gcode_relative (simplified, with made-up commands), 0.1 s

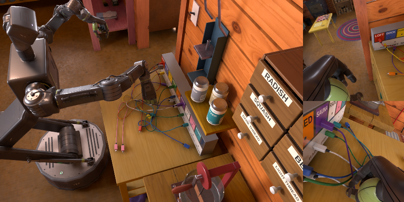R 598 -167 39, 26 -3 -97, -13 -99 0, 0, tips 15 39 125, 16 55 126, 6 44 74, -10 40 66, -21 39 59. L 391 217 253, 9 -37 -93, -97 -24 0, 12, tips 15 -27 124, 15 -66 125, 6 -43 74, -10 -40 66, -21 -40 59. Base. Camera 321 -982 1125, 18 59 -78, 96 -28 1

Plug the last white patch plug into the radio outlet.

T1 M100 (thumb) -1.0 3.8 -0.9
T1 M100 (index) 0.3 -2.2 -0.9
T2 G91 G1 X0.0 Y0.0 Z0.0 A0.0 B0.0 C0.0 S11.9
